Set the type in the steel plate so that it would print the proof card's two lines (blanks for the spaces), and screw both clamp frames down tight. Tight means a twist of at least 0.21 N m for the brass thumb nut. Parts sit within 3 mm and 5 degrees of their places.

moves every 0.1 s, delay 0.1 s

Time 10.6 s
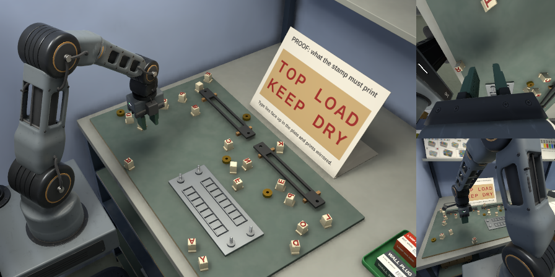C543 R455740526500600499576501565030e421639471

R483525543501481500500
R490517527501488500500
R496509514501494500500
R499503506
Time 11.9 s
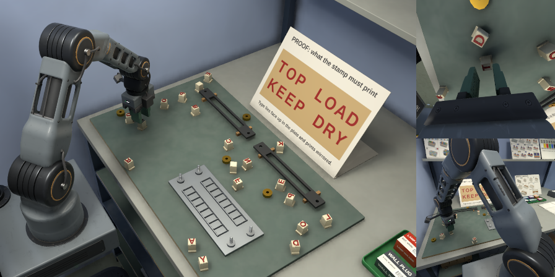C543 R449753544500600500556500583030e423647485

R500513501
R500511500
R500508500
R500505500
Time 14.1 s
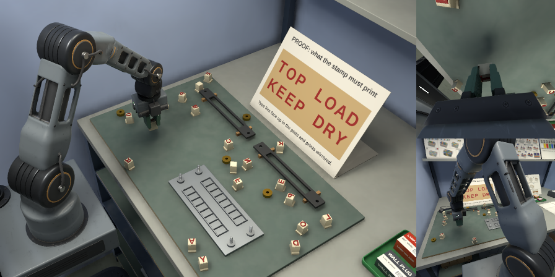C543 R463746526500600500596500529019e426641473

R536500453499549500500
R537501453499550500500
R537501453499550500500
R537500452499550499500
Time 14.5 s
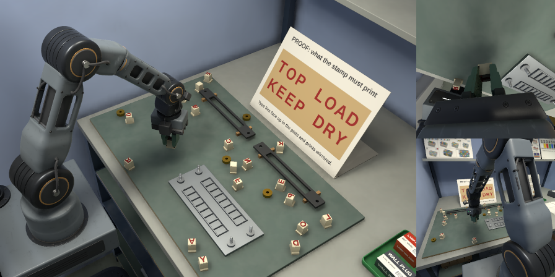C543 R479746505499600500589501455019e431639464

R537500452499550499500
R538500453500549500500
R538500453500549500500
R537501453499550500500
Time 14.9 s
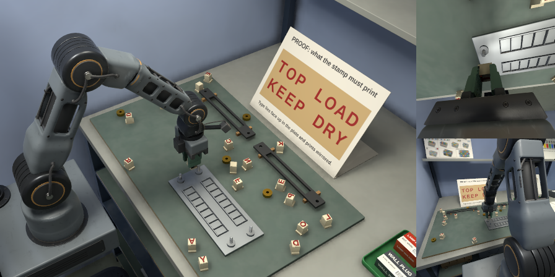C543 R495746484499600500534501406019e438640456

R538500453499550499500
R538500452499549499500
R538500452499549500500
R537501454500549500500
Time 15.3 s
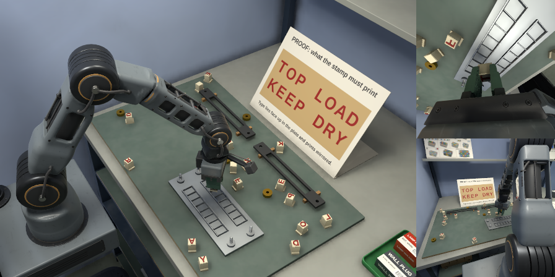C543 R511746462500600500460500409019e446643449

R534501459500544499500
R528500465499537500500
R519500477499524500500
R510501488500512499500
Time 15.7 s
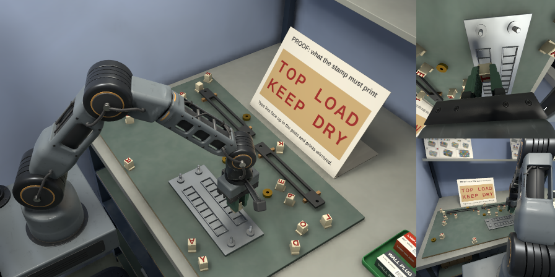C543 R523746447500600499418499443019e453647443

R504500496500505499500
hold
hold
hold
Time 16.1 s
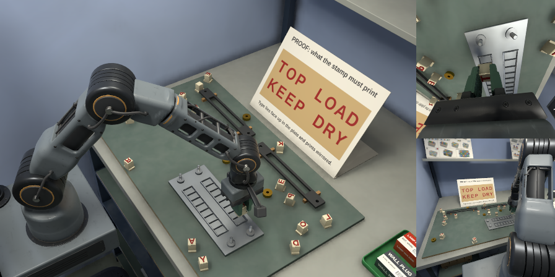C543 R524746446500600499415500447019e453648443

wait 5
R500502501
R500505502
R499511502500499500500
R499515502
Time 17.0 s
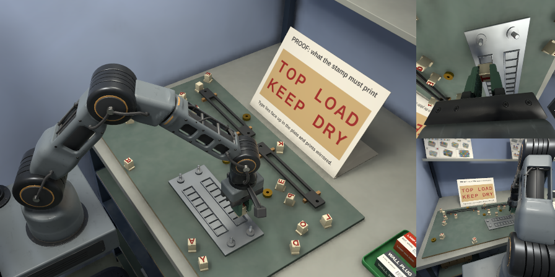C543 R524749446500600499416500446019e455649443

R500515501
R500513500
R500510500
R500507500
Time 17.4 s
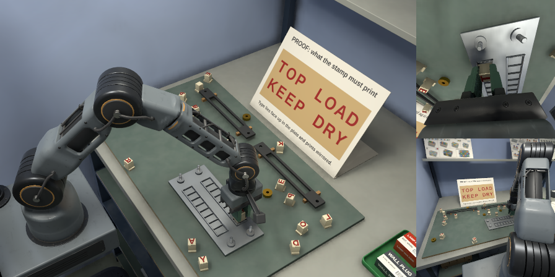C543 R524755447500600499416500446019e457651443

R500505500
R500504500
hold
hold
R500502500500500501511
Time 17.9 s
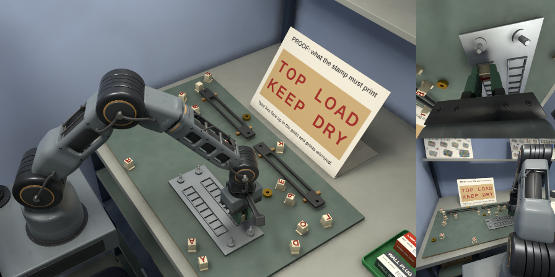C543 R524756447500600499416500446019e458652443

hold
R500502500500500500500
hold
R500499500
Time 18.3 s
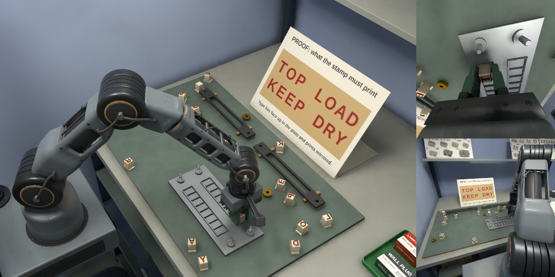C543 R524757447500600499416499446030e458652444

hold
R500498500
R500494500
R499489501
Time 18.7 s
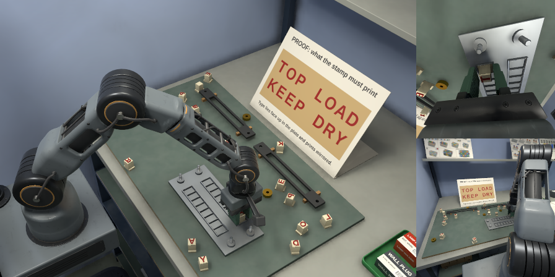C543 R524756447500600499416500446030e458651443

R498484504500501500500
R493485514500502500500
R487491528500504500500
R480497541500507500500
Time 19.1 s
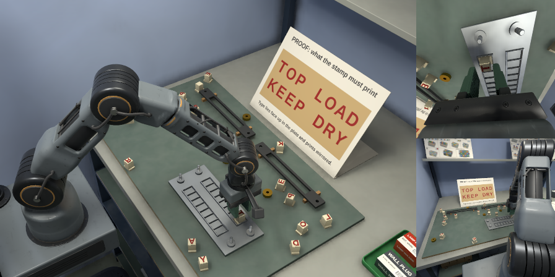C543 R522750451500600499415500448030e453648446

R475500551500508500500
R473500556500509500500
R473500557500509501500
R472500557501509501500
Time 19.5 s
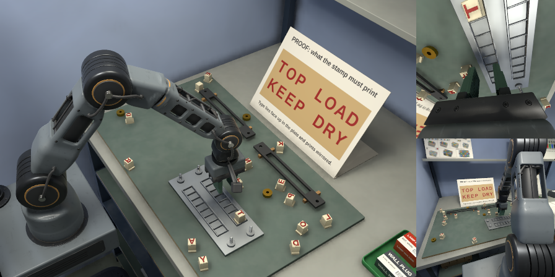C543 R511750474500600499409500459030e447645456

R472500558501509500500
R472500559500509500500
R473500558500509501500
R473501558501509501500
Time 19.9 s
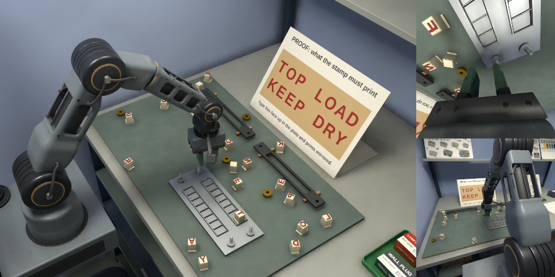C543 R499750500500600499404500472030e442646467

R473500558501509500500
R472500558501509500500
R472500558501510500500
R473500559500510501500
